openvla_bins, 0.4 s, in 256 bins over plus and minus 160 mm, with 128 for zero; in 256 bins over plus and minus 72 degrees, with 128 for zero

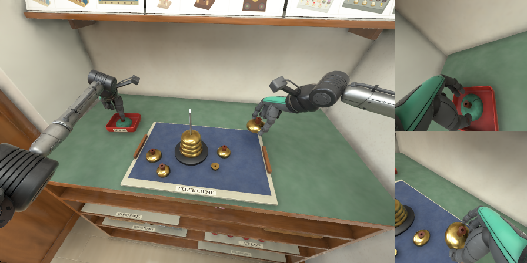R 203 -23 526, -29 72 63, -4 -67 74, 38, tips 15 10 124, 15 82 125, 6 45 63, -10 43 56, -22 42 51. L -343 -82 698, 0 74 67, 51 58 -63, 46, tips 15 -16 124, 24 -77 126, 6 -77 125, -10 -40 66, -21 -39 60. Base. Camera 483, 1 -74 -68

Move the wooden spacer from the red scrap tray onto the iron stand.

128 128 128 128 128 128 62 128 128 128 128 128 128 128 128 128 128 128 128 128 128 128 125 128 130 128 140 140 119 128 128 128 128 128 128 128 128 128 128 128 128 128 128 128 128 128 128
